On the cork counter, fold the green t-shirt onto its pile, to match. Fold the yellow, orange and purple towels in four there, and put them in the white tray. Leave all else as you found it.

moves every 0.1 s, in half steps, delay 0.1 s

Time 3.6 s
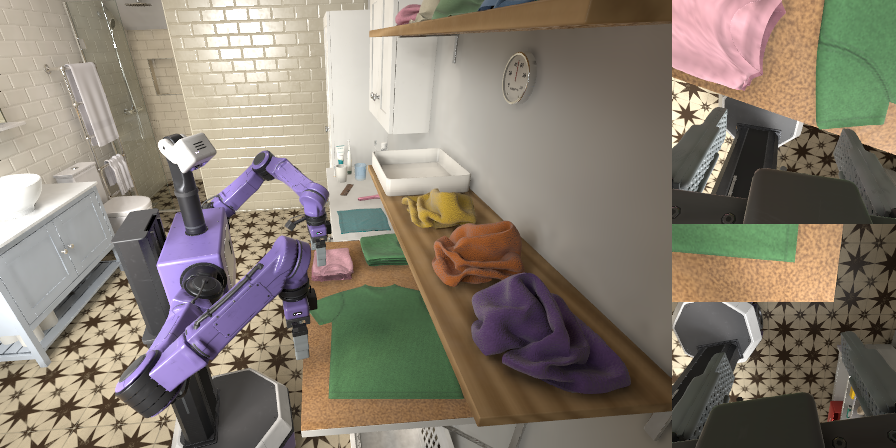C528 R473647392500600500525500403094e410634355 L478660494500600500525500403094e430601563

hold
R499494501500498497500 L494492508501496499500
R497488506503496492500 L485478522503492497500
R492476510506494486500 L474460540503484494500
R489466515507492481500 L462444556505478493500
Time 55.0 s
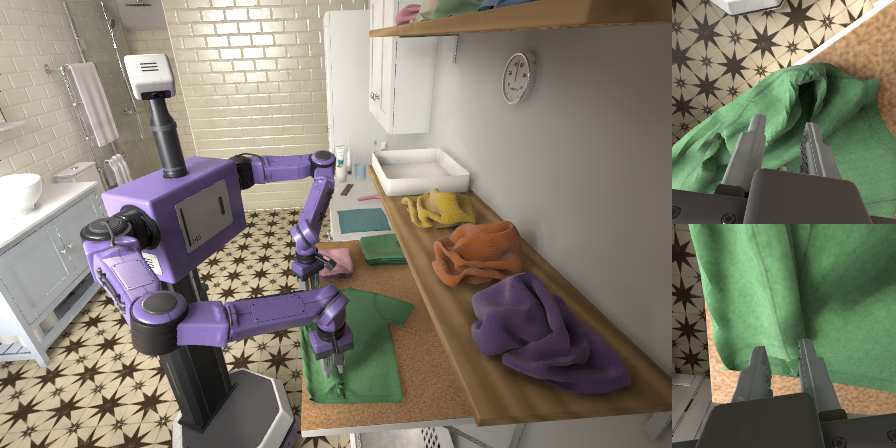C528 R491683399500600500593500537027e416608367 L472680471500600501565500576032e483599549

R501520504500490500500 L494512508500462500500
R501528501 L494526508500470500500
R500534500 L498542507500478500500
R500532500 L497554506500488500500
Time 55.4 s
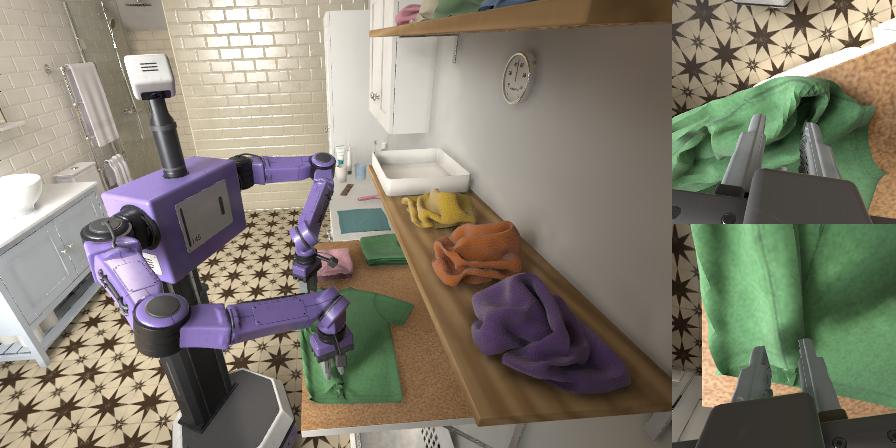C528 R491687399500600500590500543027e417611367 L471682472500600500546500589032e483601551

R500526500 L498552504
R500516500 L497536503
hold
hold
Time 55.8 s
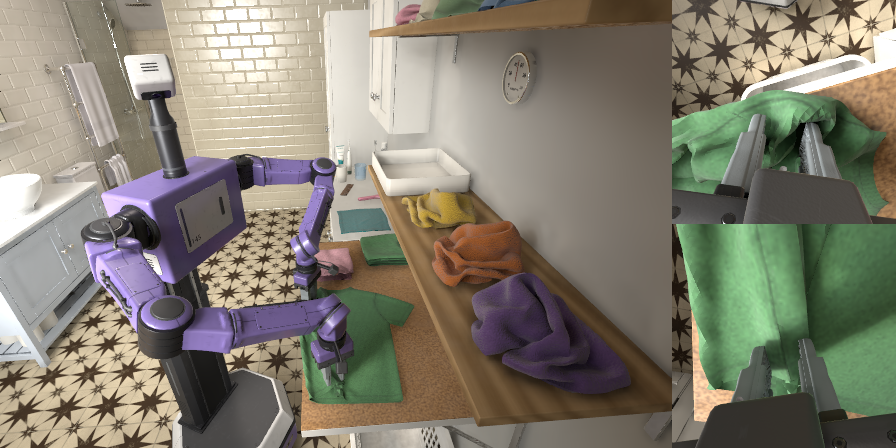C528 R491692399500600500590500543027e417613369 L470691473500600500541500591032e482606550

hold
hold
R500500500500500500497 L500500500500498500497
hold
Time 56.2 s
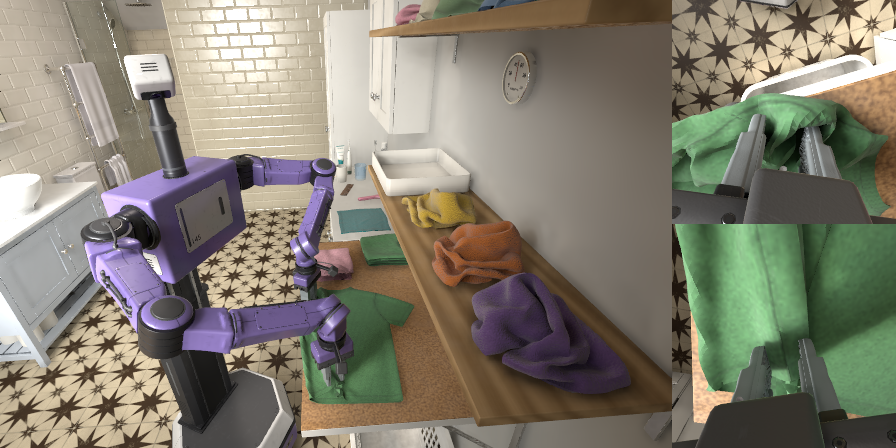C528 R491692399500600500590500543024e417613369 L470691473500600500541500591029e482606550

R500500500500500500497 L500500500500500500497
hold
R500500500500500500497 L500500500500500500497
hold
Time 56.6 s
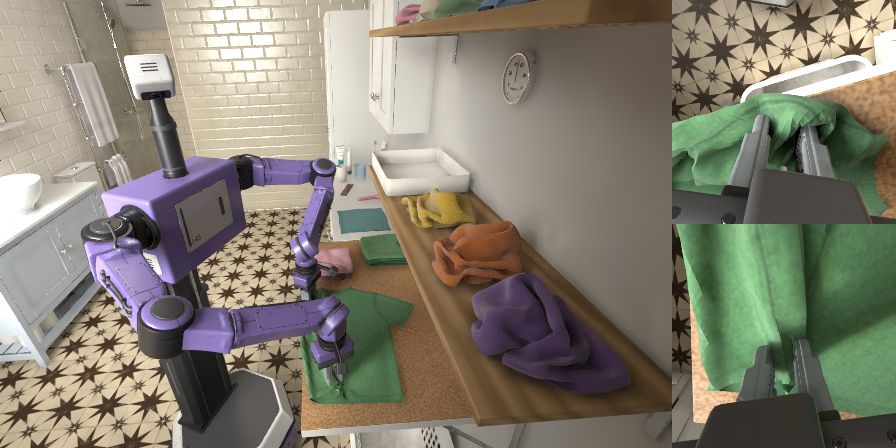C528 R491692399500600500590500543018e417613369 L470691473500600500541500591023e482606550

R500500500500500500497 L500500500500500500497
hold
R500500500500500500497 L500498500500500500497
hold
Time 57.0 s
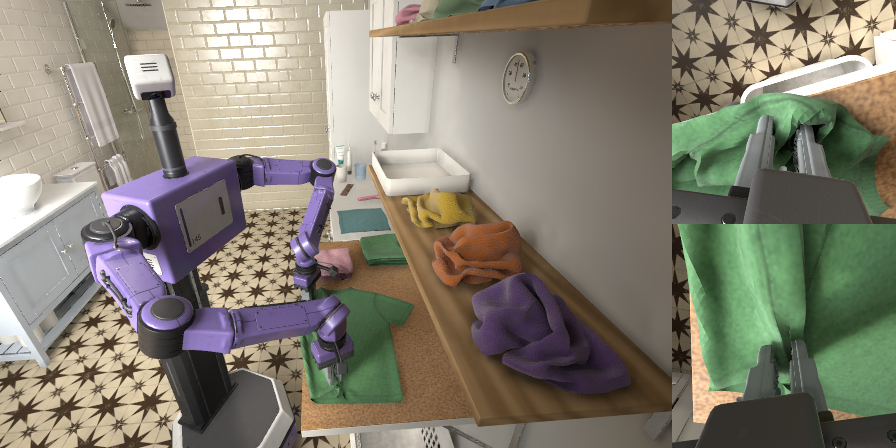C528 R491692399500600500590500543012e417613369 L470691473500600500541500591017e482606550

R500500500500500500497 L500500500500500500497
hold
R500500500500500500497 L500500500500500500497
hold
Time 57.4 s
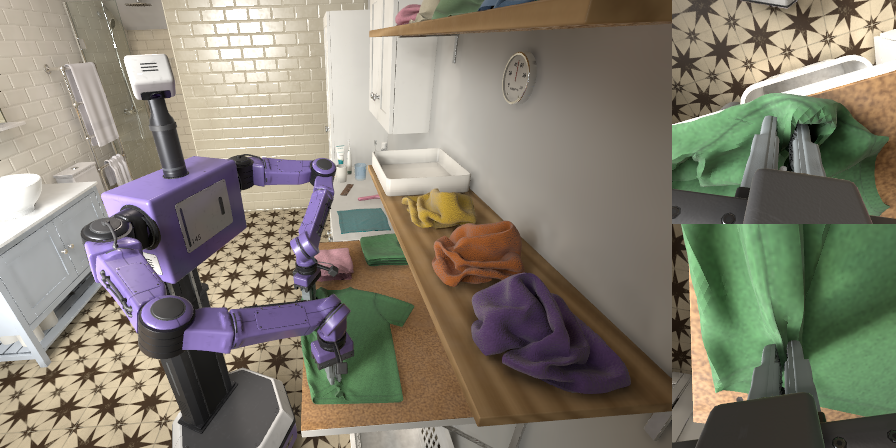C528 R491692399500600500590500543005e417613369 L470691473500600500541500591011e482606550

L500500500500500500497
hold
L500500500500500500497
R499500499500500500506
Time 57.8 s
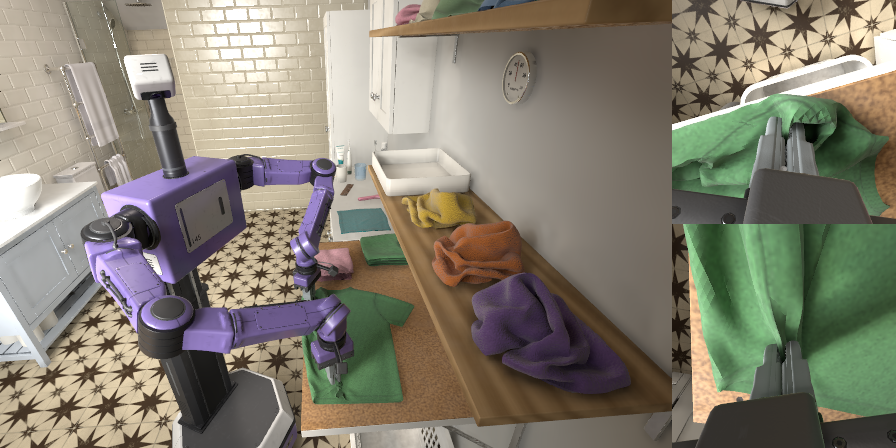C528 R491692399500600500590500543005e417613369 L470691473500600500541500591003e482606550

hold
hold
hold
L500500500500500500506
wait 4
R496492498500504500500 L500492500500504500500
R493480495500508500500 L497484500500506500500
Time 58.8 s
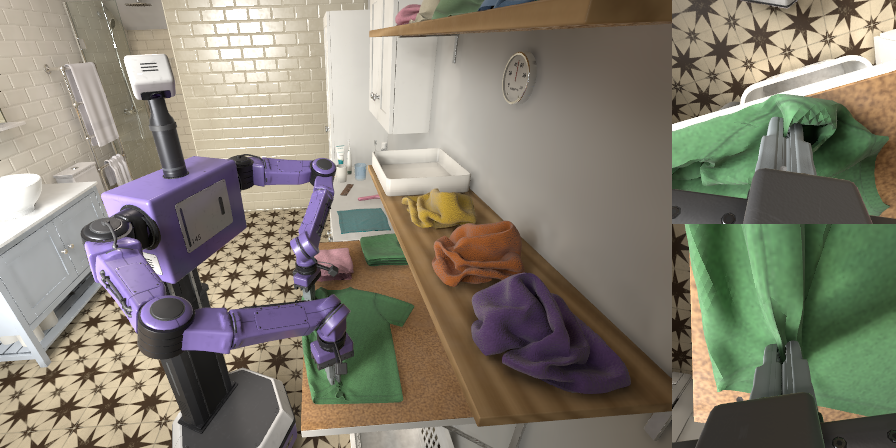C528 R491692399500600500590500543006e417613368 L470691473500600500541500591003e482606550

R486466491500514500500e487486482 L496472498500510500500
R482458486501518501500e480484478 L493464498500512500500
R477456483501520501500 L493458498500514500500
R473460482501520501500 L492458500500516500500
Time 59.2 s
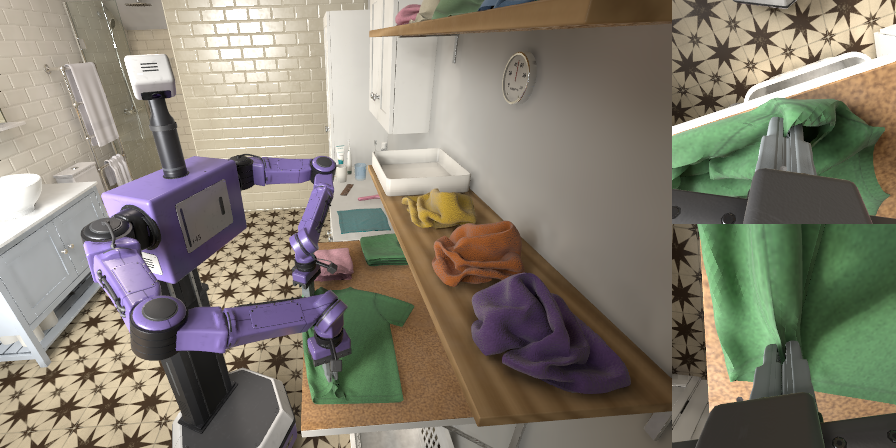C528 R489686398500600500594500535006e414610364 L470686473500600500547500588003e482602551

R464470481500520500500 L485466498500516500500
R456478478500520500500 L475474496500516500500
R452482476500520500500 L468482494500516500500
R450484475500520503500 L464482492500516500500
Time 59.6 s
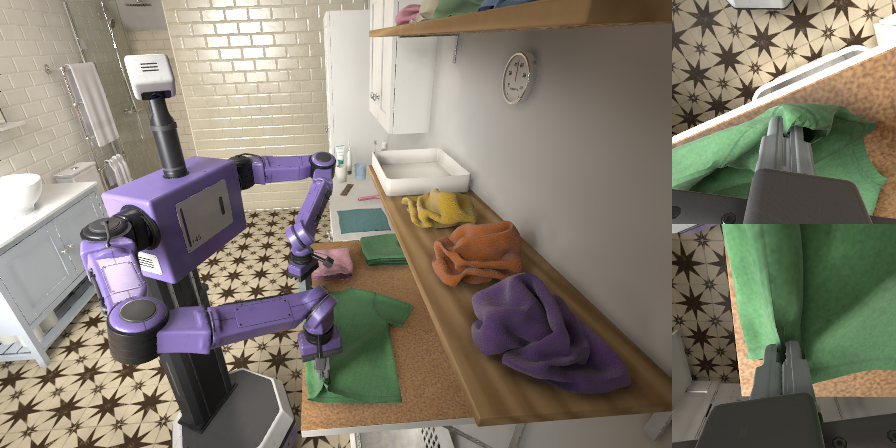C528 R484681395501600500597499525006e409607360 L467681472500600500554500584003e483600551

R452482476500520503500 L464484492500516500500
R453484478500520503500 L465484494500516500500
R460486479500516500500e459496478 L469488496501514501500
R468490483500514500500 L476490497501512501500
